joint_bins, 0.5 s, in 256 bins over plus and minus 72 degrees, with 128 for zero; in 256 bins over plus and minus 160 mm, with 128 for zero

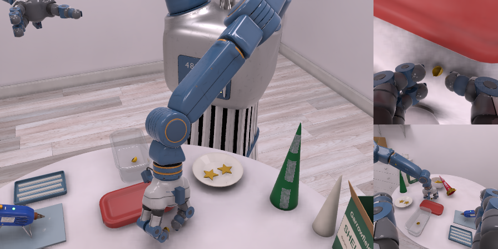R joints 42 38 6 97 66 78 -54, 506 -277 349, 46 89 -7, 89 -46 1, 115, tips 0 -72 116, 15 70 117, -15 70 117. L joints 7 92 22 37 108 -46 -168, 701 135 22, 34 14 -93, -87 41 -26, 23, tips 0 23 108, 15 -22 109, -15 -22 109. Torso joints 234. Camera 1118 373 623, -74 -34 -58, -42 91 0

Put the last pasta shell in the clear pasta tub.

128 128 128 128 128 128 128 255 128 128 128 128 128 128 128 128 128 128 129 128 126 128 128 127 26 128 124 128 128 132 128 128 132 128 128
